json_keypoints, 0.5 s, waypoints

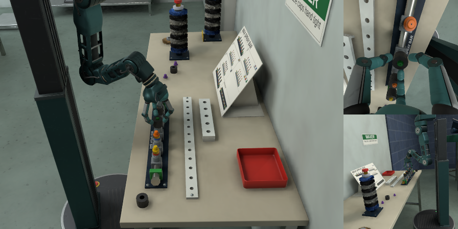R 265 -167 121, 0 0 -100, -87 49 0, 44, tips 0 -30 152, 25 15 152, -28 16 152. Base. Camera 139 -1230 895, 14 80 -58, 98 -20 -3
{"arm": {"points": [265.1, -166.5, 241.3, 293.2, -182.8, 121.4, 237.3, -151.1, 121.2], "thumb": [0.0, -30.3, 152.0], "index": [25.2, 14.5, 152.3], "middle": [-27.6, 16.0, 152.1]}, "base": [0.0, 0.0, 0.000]}

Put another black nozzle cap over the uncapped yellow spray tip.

{"arm": {"points": [213.1, -239.4, 268.2, 238.4, -261.3, 148.1, 186.9, -218.0, 148.2], "thumb": [0.0, -32.3, 152.0], "index": [27.4, 15.5, 152.3], "middle": [-27.1, 16.1, 152.5]}, "base": [0.4, 0.0, 0.001]}
